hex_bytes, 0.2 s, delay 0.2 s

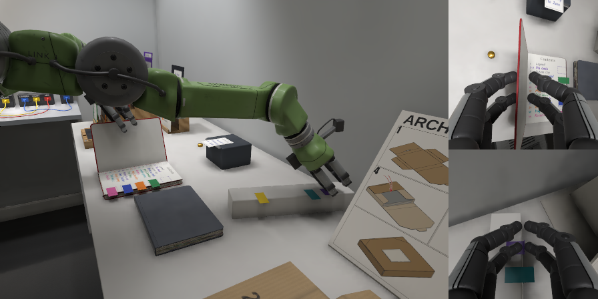R 266 301 591, 64 76 10, 16 0 -99, 2, tips 18 -9 147, 18 9 147, -18 9 147, -18 -10 147. L -293 242 845, 53 85 2, 47 -28 -84, 15, tips 18 15 147, 18 -15 146, -18 -15 146, -18 15 146. Base. Camera 379, 1 35 94, 100 -2 0

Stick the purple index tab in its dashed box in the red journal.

8517D5799800800800FFF8008107EA8007DA7E18007DA7E08008227DE800800800800800800E32800800800800800800800800800800800800800800800
